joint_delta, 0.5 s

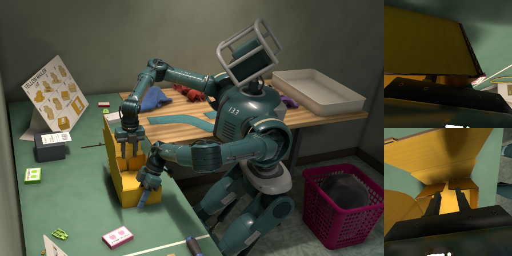R joints 103 23 -106 90 101 -79 -33, 484 -74 85, 2 0 -100, -99 -12 -2, 35. L joints 103 29 -121 111 66 -74 93, 478 149 22, 40 22 -89, -11 98 19, 38. Torso joints 309. Base. Camera 691 1325 991, -28 -83 -48, -96 27 9

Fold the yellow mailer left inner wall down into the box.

R524519524509533465523501 L483510501503474525530501 T498
